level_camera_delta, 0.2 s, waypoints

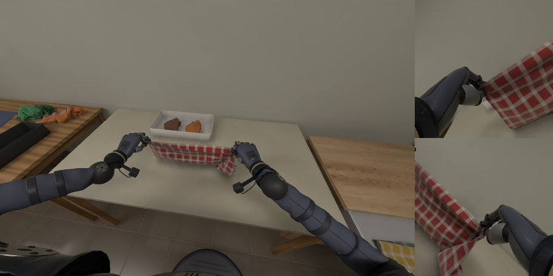R 119 475 380, -20 76 61, -25 -65 72, 0, tips 9 52 119, 23 49 123, 3 62 128, -13 50 122, -27 52 110. L -281 473 438, 17 73 66, -19 68 -71, 0, tips 15 -51 120, 22 -56 125, 4 -54 124, -12 -51 122, -28 -53 109. Base. Head 8 45. Camera 1479, 0 71 71, 100 0 0

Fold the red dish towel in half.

R500530470505500502500t510524485i496487493m502482492r500501500l500501500 L500530470503499499500t505474484i497519491m501509496r500499500l500500500 B500500500 E500499
